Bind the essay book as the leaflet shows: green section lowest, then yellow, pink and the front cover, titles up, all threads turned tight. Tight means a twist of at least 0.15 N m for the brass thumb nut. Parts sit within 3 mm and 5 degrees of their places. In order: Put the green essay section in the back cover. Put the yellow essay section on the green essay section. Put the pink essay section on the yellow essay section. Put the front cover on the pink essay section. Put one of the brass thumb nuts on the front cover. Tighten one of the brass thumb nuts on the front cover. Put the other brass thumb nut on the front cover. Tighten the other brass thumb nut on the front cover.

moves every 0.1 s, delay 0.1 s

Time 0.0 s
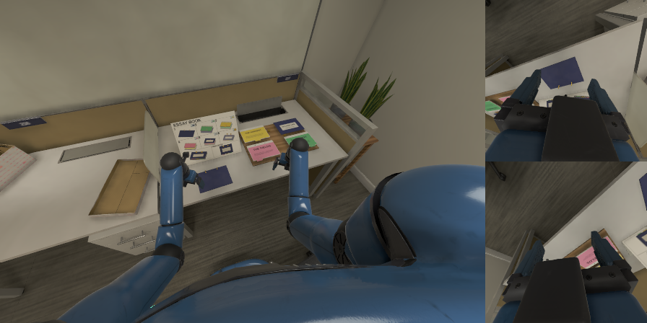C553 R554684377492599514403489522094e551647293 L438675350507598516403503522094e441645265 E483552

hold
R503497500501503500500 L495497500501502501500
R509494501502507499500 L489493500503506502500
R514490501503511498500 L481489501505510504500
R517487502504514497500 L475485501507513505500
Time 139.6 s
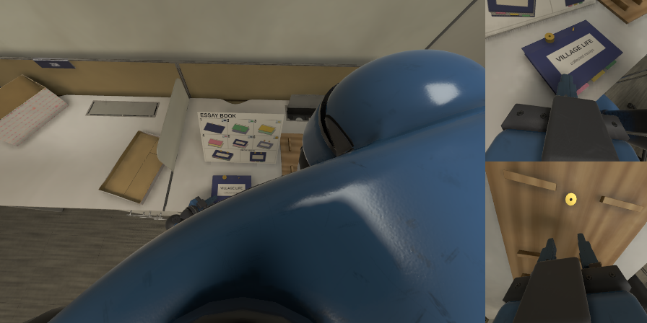C567 R630702353499600499535500406044e568640302 L464711292559556558570501429000e459645191 E466566

R524511497500502499500
R512507498
R504502500
hold
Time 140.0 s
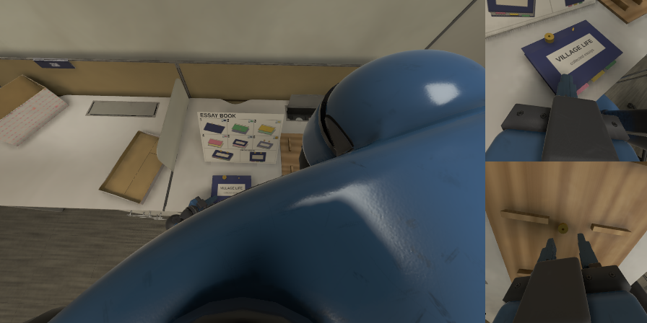C566 R641707351500600499532499405044e577635306 L464711292559557558570501429000e459645191 E466566

R500500501
hold
hold
R503510503501497500496
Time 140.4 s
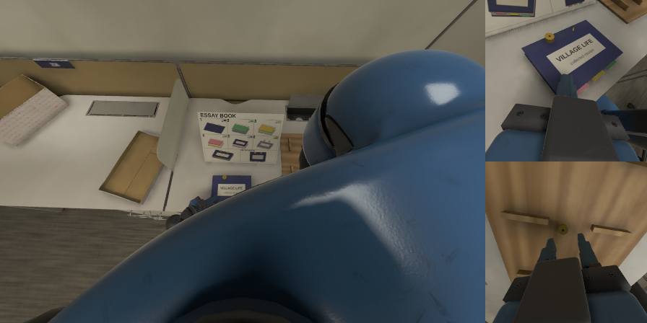C566 R642707351500600499532499405044e578634306 L464711292559556558570501429000e459645191 E466566

R506520506501493500490
R505522506500494500500
R502519504500497500500
R500512501
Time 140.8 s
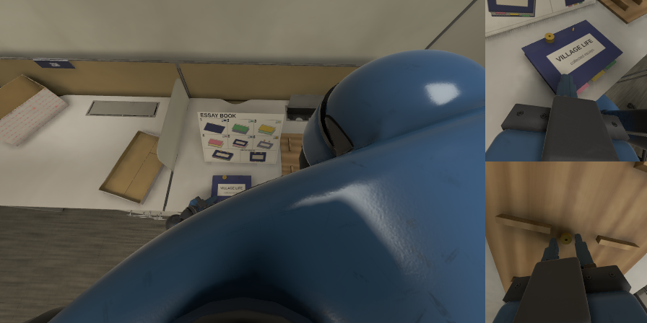C566 R644715353500600500539500408034e582631309 L464711292559556558570501429000e459645191 E466566

R500505500500499499500
hold
hold
R499500500500500500466
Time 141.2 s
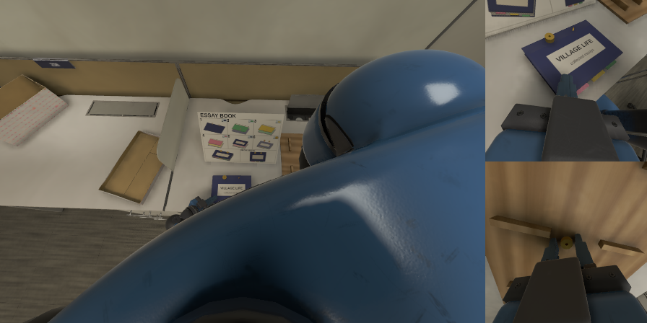C566 R644717353501600500540500408034e583630310 L464711292559556558570501429000e459645191 E466566

hold
hold
hold
hold
hold
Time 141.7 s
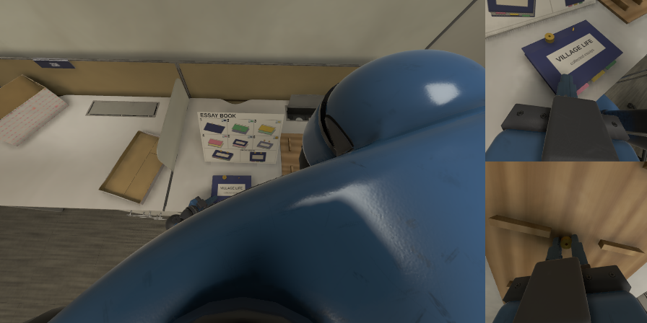C567 R644717353500600500540500408021e583630310 L464711292559556558570501429000e459645191 E466566

hold
hold
R499486501
R496474501500498501500
R480477499499492502500
